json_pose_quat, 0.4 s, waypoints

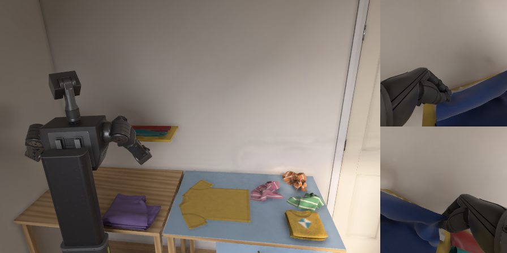R 635 -45 1232, 55 28 -78, 83 -14 54, 0, tips 9 35 105, 14 42 105, 3 40 106, -11 38 102, -24 40 92. L 675 195 1230, 31 -67 -67, -83 14 -53, 0, tips 13 -34 106, 20 -41 105, 6 -40 106, -8 -36 47, -18 -35 43. Base. Camera -1212 -596 1906, 93 2 -36, 1 -100 -5
{"right": {"position": [0.635, -0.045, 1.232], "rotation": [0.094, 0.687, 0.648, 0.315], "gripper": 0.000, "thumb": [0.009, 0.035, 0.105], "index": [0.014, 0.042, 0.105], "middle": [0.003, 0.040, 0.106], "ring": [-0.011, 0.038, 0.102], "little": [-0.024, 0.040, 0.092]}, "left": {"position": [0.675, 0.195, 1.230], "rotation": [0.068, 0.519, -0.752, 0.401], "gripper": 0.000, "thumb": [0.013, -0.034, 0.106], "index": [0.020, -0.041, 0.105], "middle": [0.006, -0.040, 0.106], "ring": [-0.008, -0.036, 0.047], "little": [-0.018, -0.035, 0.043]}, "base": [0.000, 0.000, 0.000]}

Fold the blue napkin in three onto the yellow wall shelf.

{"right": {"position": [0.619, -0.042, 1.219], "rotation": [0.082, 0.690, 0.649, 0.309], "thumb": [0.014, 0.052, 0.097], "index": [0.017, 0.031, 0.100], "middle": [0.004, 0.035, 0.102]}, "left": {"position": [0.658, 0.198, 1.219], "rotation": [0.076, 0.529, -0.751, 0.388], "thumb": [0.014, -0.053, 0.098], "index": [0.018, -0.034, 0.102], "middle": [0.005, -0.032, 0.102], "ring": [-0.009, -0.036, 0.047], "little": [-0.018, -0.034, 0.043]}}
